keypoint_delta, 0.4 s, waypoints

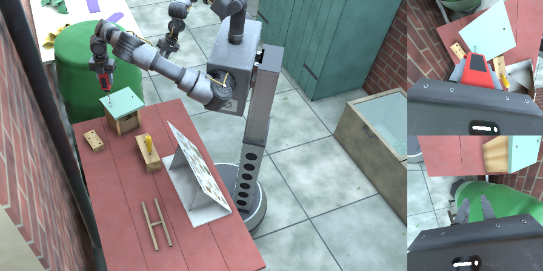R -177 1316 1667, -39 87 -28, -70 -48 -52, 27. L -414 1228 1394, 0 100 -1, 99 0 -14, 42. Base. Camera 1576, 3 75 66, 100 -4 0

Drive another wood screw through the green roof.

R498500500501501500501501500 L499510501492500500511500498 B500500500
